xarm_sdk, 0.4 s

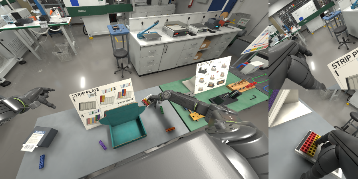R 467 -303 29, -16 25 -95, 94 34 -7, 61, tips 13 -10 103, 13 90 104, 6 36 62, -8 34 55, -18 33 50. L 497 275 355, 29 -22 -93, -96 -7 -29, 59, tips 13 10 103, 13 -86 105, 5 -36 62, -9 -34 56, -18 -33 50. Base. Head -19 50. Camera 125 -25 724, 61 -21 -77, -33 -95 0
right.set_servo_cartesian([467.1, -302.8, 29.2, -175.8, -16.7, 108.9])
right.set_gripper_position(640)
right.move_thumb(12.8, -10.3, 103.3)
right.move_index(13.0, 89.6, 103.6)
right.move_middle(5.7, 36.2, 62.0)
right.move_ring(-8.0, 34.0, 55.1)
right.move_little(-17.6, 32.6, 50.4)
left.set_servo_cartesian([497.2, 274.8, 355.4, -162.9, -13.1, -89.9])
left.set_gripper_position(619)
left.move_thumb(12.7, 10.1, 103.4)
left.move_index(13.1, -86.0, 104.8)
left.move_middle(5.0, -36.3, 62.1)
left.move_ring(-8.6, -33.7, 55.9)
left.move_little(-18.1, -33.1, 50.1)
base.move(0.0, 0.0, 0.0)
head.move(-19.0, 50.1)

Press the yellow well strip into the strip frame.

right.set_servo_cartesian([464.2, -302.4, 26.5, -175.5, -16.8, 108.9])
right.set_gripper_position(633)
right.move_thumb(12.8, -10.2, 102.8)
right.move_index(12.9, 88.4, 103.7)
right.move_middle(5.7, 36.3, 62.1)
right.move_ring(-8.0, 33.8, 54.3)
right.move_little(-17.4, 32.6, 50.5)
left.set_servo_cartesian([495.9, 275.5, 355.7, -162.9, -13.1, -89.9])
left.set_gripper_position(618)
left.move_thumb(12.7, 10.2, 103.6)
left.move_index(13.0, -88.9, 103.7)
left.move_middle(5.0, -37.1, 61.4)
left.move_ring(-8.7, -33.5, 55.1)
left.move_little(-17.9, -33.1, 50.2)
base.move(0.0, 0.1, 0.0)
